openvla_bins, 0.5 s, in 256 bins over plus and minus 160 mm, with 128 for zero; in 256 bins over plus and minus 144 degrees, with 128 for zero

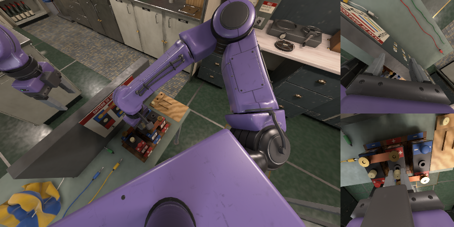R -135 53 545, 0 48 88, 55 -74 40, 20. L -384 -55 418, 0 47 88, 2 -88 47, 66. Base. Head -27 62. Camera 666, 0 -47 -88

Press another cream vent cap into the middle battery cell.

126 130 135 128 128 128 26 128 128 128 128 128 128 179 128 128 128 128 128
